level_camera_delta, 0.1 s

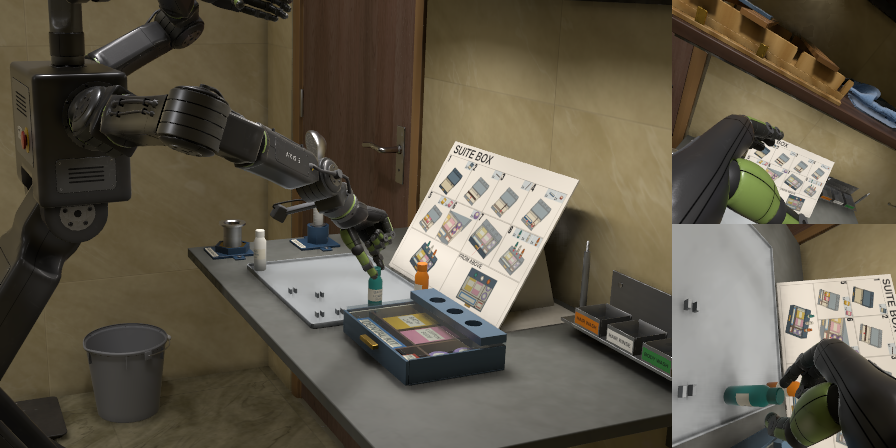R 80 507 1629, 45 89 -11, 30 -3 95, 19, tips 15 23 124, 15 71 125, 6 43 74, -10 40 66, -21 39 60. L -138 49 1838, 65 39 -65, -71 2 -70, 96, tips 15 12 123, 21 -106 124, 4 -106 125, -13 -107 122, -28 -104 102. Camera 598, 0 25 97, 100 -2 0

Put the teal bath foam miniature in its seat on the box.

R500501501500500500496t500505500i500495500m500500500r500500500l501500499 L500500500500500500500
